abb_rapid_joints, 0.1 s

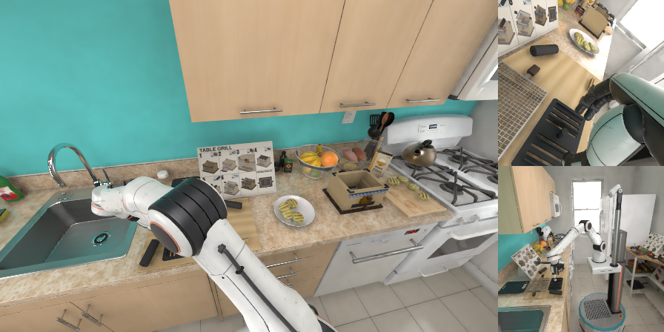R joints -42 38 81 -61 112 107, 534 280 98, -1 -3 -100, -9 -100 3, 74, tips 21 19 176, 33 114 178, 9 114 178, -14 57 94, -30 55 85. Torso joints 587. Base. Camera 26 133 760, 78 -23 -58, -29 -96 0
MoveAbsJ [-42.1,38.3,80.8,-61.4,111.7,107.1], vmax, fine, tool0;
g_MoveTo 73.9;
Set_thumb [21.3,18.9,176.5];
Set_index [33.5,114.2,177.9];
Set_middle [8.6,114.0,177.8];
Set_ring [-14.2,56.9,94.3];
Set_little [-30.1,55.3,84.7];
Set_torso [587.1];
Set_base [0.0,0.0,0.0];

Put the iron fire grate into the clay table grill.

MoveAbsJ [-41.4,39.0,81.3,-60.3,109.2,108.5], vmax, fine, tool0;
g_MoveTo 74.1;
Set_thumb [21.5,19.1,176.5];
Set_index [33.5,114.3,177.9];
Set_middle [8.6,113.8,177.8];
Set_little [-30.4,55.3,84.8];
Set_base [0.1,0.1,0.0];
